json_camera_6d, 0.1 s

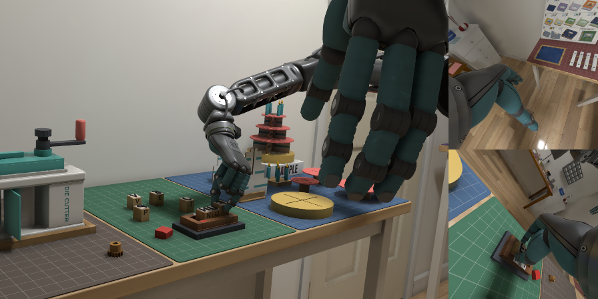R -3 111 1094, -33 94 -5, 65 18 -74, 14, tips 15 25 124, 16 62 126, 7 45 62, -10 43 56. L 70 -11 365, -30 87 38, 0 -40 92, 96, tips 15 12 123, 21 -106 124, 4 -106 125, -13 -107 122. Base. Camera 362, 7 -98 -18
{"right": {"position": [-0.003, 0.111, 1.094], "rotation": [0.687, 0.279, 0.671, 0.648, 0.184, -0.740], "gripper": 0.014, "thumb": [0.015, 0.025, 0.124], "index": [0.016, 0.062, 0.126], "middle": [0.007, 0.045, 0.062], "ring": [-0.010, 0.043, 0.056]}, "left": {"position": [0.070, -0.011, 0.365], "rotation": [-0.953, -0.278, -0.124, -0.002, -0.402, 0.916], "gripper": 0.096, "thumb": [0.015, 0.012, 0.123], "index": [0.021, -0.106, 0.124], "middle": [0.004, -0.106, 0.125], "ring": [-0.013, -0.107, 0.122]}, "base": [0.000, 0.000, 0.000]}

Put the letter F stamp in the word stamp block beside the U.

{"right": {"position": [-0.004, 0.116, 1.095], "rotation": [0.686, 0.280, 0.671, 0.648, 0.184, -0.739], "gripper": 0.000, "thumb": [0.018, 0.041, 0.120], "index": [0.017, 0.047, 0.121], "middle": [0.007, 0.045, 0.063], "ring": [-0.010, 0.043, 0.056]}, "left": {"position": [0.070, -0.011, 0.365], "rotation": [-0.953, -0.278, -0.124, -0.002, -0.402, 0.916], "gripper": 0.096, "thumb": [0.015, 0.012, 0.123], "index": [0.021, -0.106, 0.124], "middle": [0.004, -0.106, 0.125], "ring": [-0.013, -0.107, 0.122]}, "base": [0.000, 0.000, 0.000]}
